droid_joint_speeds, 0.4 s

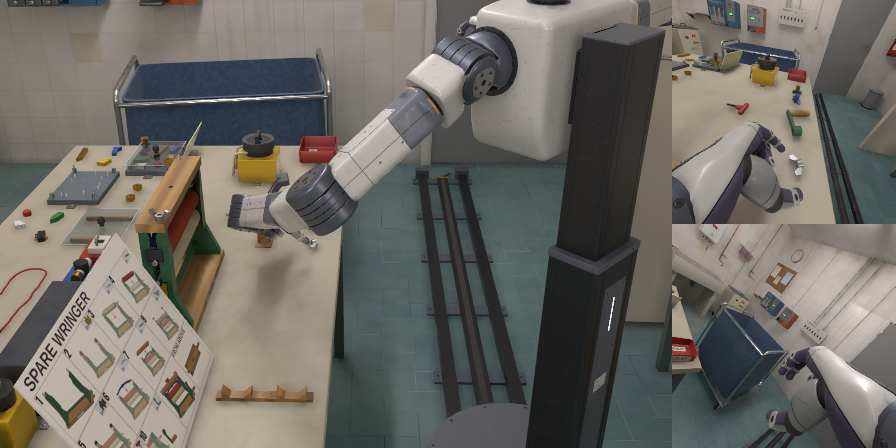R joints 84 89 -93 116 -155 34 -110, 574 -440 333, 49 -4 -87, 87 -8 50, 52, tips 15 13 124, 24 80 125, 7 80 125, -10 40 66, -22 39 59. L joints 14 58 -38 81 126 -46 -33, 463 292 58, -24 -67 -71, -94 34 -1, 38, tips 15 -10 124, 15 -83 126, 7 -44 74, -10 -40 66, -21 -39 60. Torso joints 784. Base. Camera -774 1296 882, 66 -60 -45, -68 -74 -2

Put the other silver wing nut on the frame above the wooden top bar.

[0.00, 0.00, 0.00, 0.00, 0.00, 0.00, 0.00, 0.46, 0.000, 0.000, 0.000, 0.000, 0.000, 0.000, 0.000, 0.000, 0.000, 0.000, 0.000, 0.000, 0.000, 0.000, 0.000, 0.02, -0.02, -0.02, -0.01, -0.03, 0.00, 0.02, 0.60, 0.000, 0.000, 0.000, 0.000, 0.000, 0.000, 0.000, 0.000, 0.000, 0.000, 0.000, 0.000, 0.000, 0.000, 0.000, 0.000, 0.000, 0.000, 0.000]
